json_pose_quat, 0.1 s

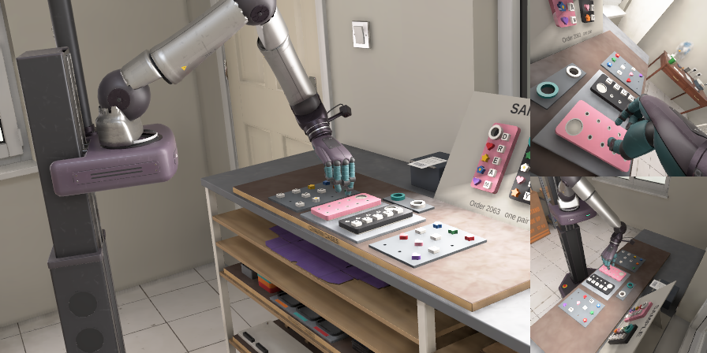R 547 28 84, 0 0 -100, 35 -94 0, 13, tips 15 27 125, 15 67 126, 7 43 74, -10 40 66, -21 39 60. Base. Camera 145 -1604 639, 12 95 -29, 98 -16 -10
{"arm": {"position": [0.547, 0.028, 0.084], "rotation": [0.001, 0.984, 0.176, 0.001], "gripper": 0.013, "thumb": [0.015, 0.027, 0.125], "index": [0.015, 0.067, 0.126], "middle": [0.007, 0.043, 0.074], "ring": [-0.010, 0.040, 0.066], "little": [-0.021, 0.039, 0.060]}, "base": [0.000, 0.000, 0.000]}

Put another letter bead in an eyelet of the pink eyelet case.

{"arm": {"position": [0.500, 0.074, 0.082], "rotation": [0.000, 0.984, 0.176, -0.001], "index": [0.014, 0.066, 0.126], "middle": [0.007, 0.044, 0.074], "ring": [-0.010, 0.041, 0.065]}}
